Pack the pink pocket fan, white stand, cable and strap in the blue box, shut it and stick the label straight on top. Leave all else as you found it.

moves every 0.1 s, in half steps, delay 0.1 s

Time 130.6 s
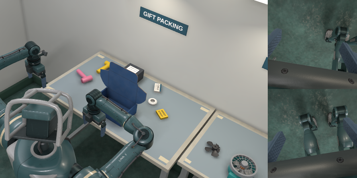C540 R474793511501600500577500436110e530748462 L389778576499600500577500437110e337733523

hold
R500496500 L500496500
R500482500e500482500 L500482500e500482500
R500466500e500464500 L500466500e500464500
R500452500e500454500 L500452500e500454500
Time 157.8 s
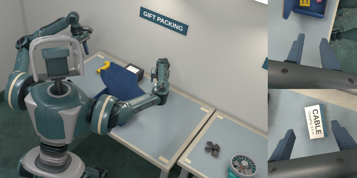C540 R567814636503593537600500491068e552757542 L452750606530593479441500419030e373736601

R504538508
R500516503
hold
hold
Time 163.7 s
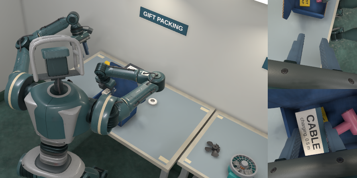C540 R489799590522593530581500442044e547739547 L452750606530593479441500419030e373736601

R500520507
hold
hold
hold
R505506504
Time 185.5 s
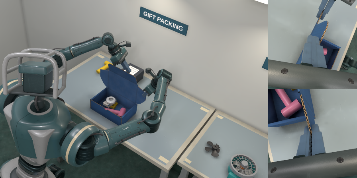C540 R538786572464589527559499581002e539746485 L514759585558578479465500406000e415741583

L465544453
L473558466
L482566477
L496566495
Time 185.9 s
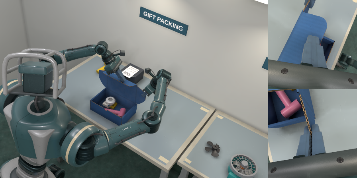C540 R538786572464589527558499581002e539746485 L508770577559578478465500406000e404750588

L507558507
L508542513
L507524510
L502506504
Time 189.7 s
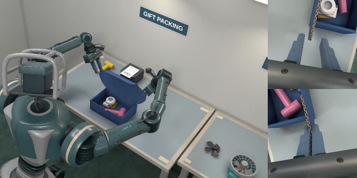C540 R538786572463589527559500581002e539745485 L471785617538589474444500417030e388752592

L500500500
L500500500500498500470
hold
hold
hold
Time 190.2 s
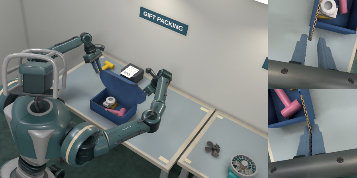C540 R538786572463589527559500581002e539745485 L471785617538589475445500417012e388752592

hold
hold
hold
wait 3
R498500499500504500500 L500500497500498500500
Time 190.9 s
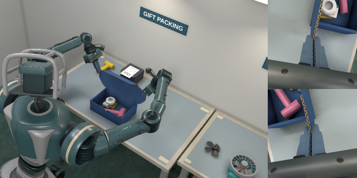C540 R538786572463589527559500581002e539745485 L471785617538589475445500417002e388752592

R498500496501508498500 L497500493500492500500
R495500494501518498500 L497500490503482500500
R491500489501528498500 L494502488503472500500
R488500486504534498500 L492502484502466497500
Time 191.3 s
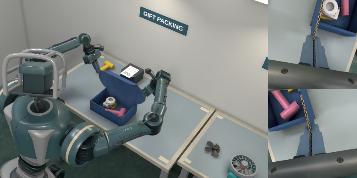C540 R538786571467589531567499575002e541745482 L471785616541589480453501412002e385753592

R487500488504536498500e519492450 L493502483502464497500
R487502488503536500500e515488459 L495502484502464497500
R485502489503536500500 L495502484501464498500
R485502489503536500500 L496504482501462498500
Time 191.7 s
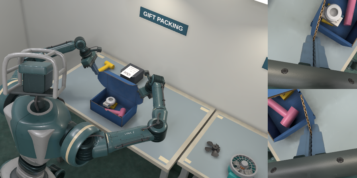C540 R535786568478588542584495555002e545744472 L469785612547588493477504403002e375754592

R484502491504536501500 L496504482502462497500
R484502491504536501500 L497504483502462497500
R483502493503536502500 L498504486500462497500
R485502494503536502500 L499504484500462497500
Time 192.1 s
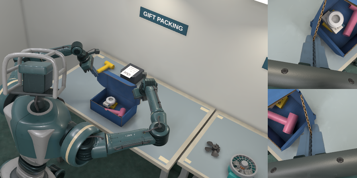C540 R531786566492586550596494527002e547743465 L469785608550586509508506400002e369755591

R485502494504536501500 L499504484501462496500
R486504495504536501500e498484499 L501506486501462496500
R485504497503538502500 L502504487501462496500e504496501
R485504497505538504500 L502506487501460496500e509492501
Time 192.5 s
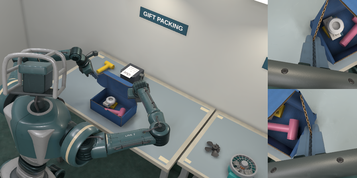C540 R528787565503584553600493505002e547741464 L469786604549584521531506405002e368755591

R485504497505538504500 L504506488501460496500
R486504499505536504500 L504506488501460496500
R486504499505536504500 L504506488500462497500
R486504502505538504500 L505506489500462497500
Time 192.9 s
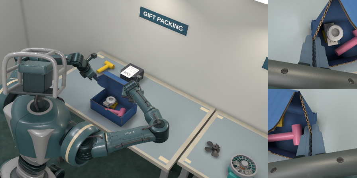C540 R525787565517582554597495478002e546739466 L470786601545582535555505417003e371754592

R486506502505538504500 L505506489499460494500
R486506502508536503500 L507506490499460494500
R486506502508536503500 L507506490500460493500
R486510499512534501500 L505508489504462491500
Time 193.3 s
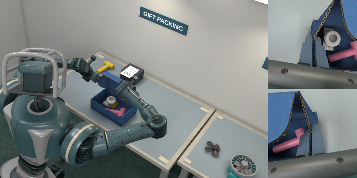C540 R521788566532579552587498450002e544739474 L472787598538580547578501437004e379756592

R485514494518532498500 L503512485509466487500
R484520488525524493500 L497518483516474485500
R485524484528514488500 L490524483523484482500e505522496
R486528482528506486500e503526500 L487526483528492481500e494522498
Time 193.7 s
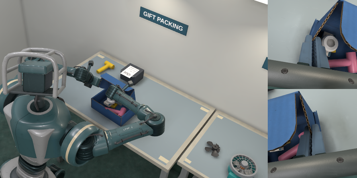C540 R518791564546567558577502437002e543743477 L472790594538568562587496451005e383760591

R488530482529502484500e504528498 L486528485530496482500
R491532481529502484500 L487528488528496481500
R492546480529502484500 L491536486528498481500
R491556481523500489500 L492544487524498488500
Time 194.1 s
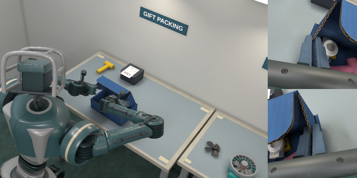C540 R516791562554546570577505437004e543746478 L470792591546547575587493452005e381763591

R491560481511500495500 L492550487514500495500
R495548486502500501500 L496538492504500498500
R493546490495498506500
hold
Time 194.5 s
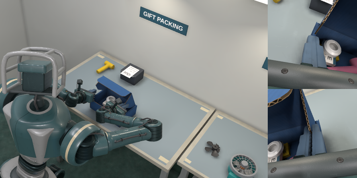C540 R515794560558531575578506437002e542753479 L468799589549535580587492451000e381770589

hold
hold
R502502501500500500500 L502502501500500500500
hold
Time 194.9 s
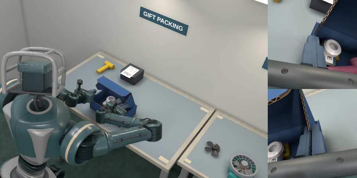C540 R515794560559530575578506437002e542754479 L468799589548536580587492451000e381770589

hold
hold
hold
L500498500498504503530
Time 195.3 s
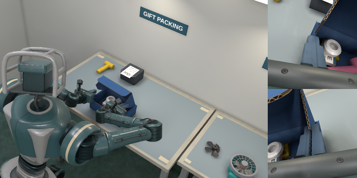C540 R515794560559530575577506437002e542754479 L468799589548536580587492451000e381770589

L501498498496508509500
L502494497493512517500
L502492497489516522500
L501490496487520525500
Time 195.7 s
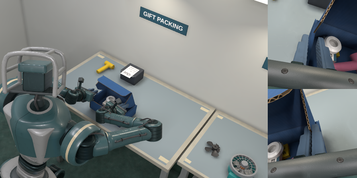C540 R515794560559530575577506437002e542754479 L469798589550543575584498445021e379767590

L502490494487520525500
L502488494488518523500
L504488495489518522500
L504488501493514517500e496466505
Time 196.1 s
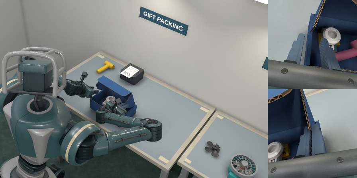C540 R515794560559530575577506437002e542754479 L469795587551560562574507433030e376759591

L506486505495508511500
L511484508
L518484513
L520488517
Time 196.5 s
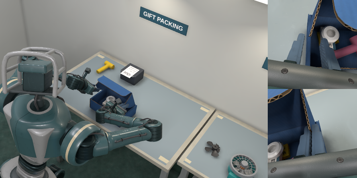C540 R515794560559530575577506437002e542754479 L471792589550564559571509430030e376755592

L520490520
L515492516
L510494510
L506498505
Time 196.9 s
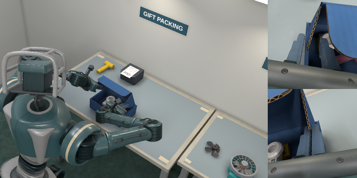C540 R515794560559530575577506437002e542754479 L474790592550564559571509430030e378754592

hold
hold
L500500500500500500470
hold
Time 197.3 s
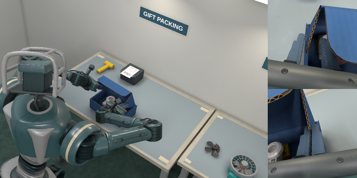C540 R515794560559530575577506437002e542754479 L475790593550564559571509430030e379754592

hold
hold
hold
hold
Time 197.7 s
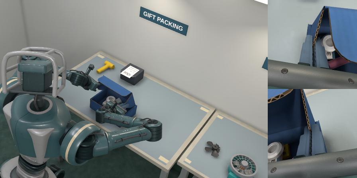C540 R515794560559530575577506436002e542754479 L474790593550564559571510430003e378754592

hold
hold
R496502505497498500500 L503506500496500499500
R494498508493498500500 L502508501491498499500
R493496510492498501500 L502508501490496497500
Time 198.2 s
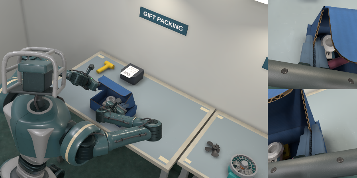C540 R515794561560532574577504436002e541753480 L474790594549565558572507431002e378754592

R495496511490496503500 L504506501488494499500
R497494508492496504500 L507502500490492500500
R499494509493496507500 L510498500490490500500
R500494507493496507500 L511496498490488500500
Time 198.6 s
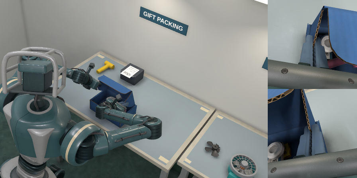C540 R515793562559538571577502436002e541751480 L475791594545569556577502436002e380754592

R500494507494496505500 L511496498490486500500
R496496505496496505500 L511498495494484498500
L509500494495484496500
R494502501 L506502492500488493500
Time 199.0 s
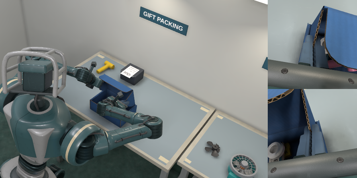C540 R516792563558542570577502436002e542750480 L476790594539572557583499444002e384754592

R494506498502498501500e499498502 L504506491506492492500
R491510496503498502500 L500510490510496490500
R487514493 L495514489514498488500
R487518491502498504500 L494520488518498486500
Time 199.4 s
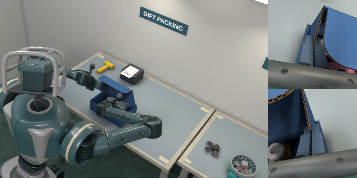C540 R515793562559539571576503435002e541751481 L476791592541566563586496448002e386756591

R487518491 L494522488519500487500e493518500
R487520491502498504500 L493524490519502487500e494516498
R489518492 L494524491518502488500
R489518495499498504500 L493524493515502489500
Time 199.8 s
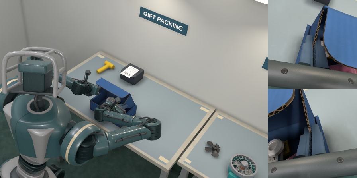C540 R513797560559536572576505435002e541754481 L474794590548551572585495447002e384760591

R491516496499500504500 L495524494514502491500
R494514495 L496524495511502491500
R495514496499498504500 L496524495510502493500
R497510498 L498522496507500493500
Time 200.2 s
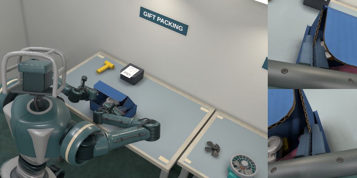C540 R512800559559536572576506435002e540757481 L473796589552540576584494446002e383764590

R497508500502500504500 L498522496506500495500
R497506500
hold
R498500499498498503500
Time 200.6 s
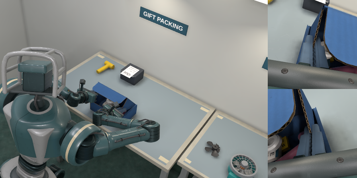C540 R512801559560535572575507434002e540758482 L473798588553535578584493446002e384766590

hold
R499500502498498503522
R500500500
R504504498
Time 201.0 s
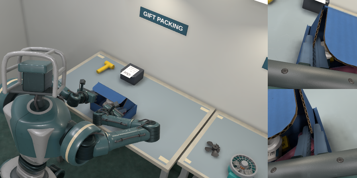C540 R512801559559536572576507435016e540758481 L473798588553534578584493446002e384766590

R507508497e505494494
R510510497
R508508499500500500500
R505506496
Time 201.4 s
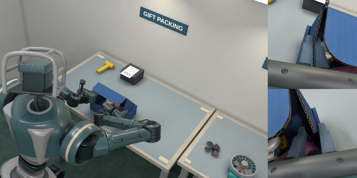C540 R513802558558536572576508435024e541758480 L473798588553534578584493446002e384766590

R495500489
R488492479500500500486
R485486462
R490482453e508494481
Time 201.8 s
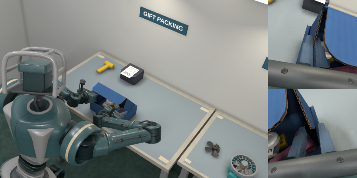C540 R512801555558536573576508435018e541758479 L473798588553534578584493446002e384766590

R507484456497496500500e517480463
R529486469494492501500e526468440
R555486488487484501500e531456409
R571482504480476500500e528442392
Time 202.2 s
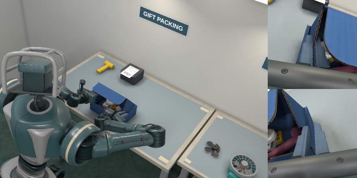C540 R517798546553540574580505440010e546752466 L473798588553534578584493446002e384766590

R570478516477470501500e517440398 Le500498500
R560478523477468501500e507448419
R544480532477468501500e500452453
R529478538479468502500
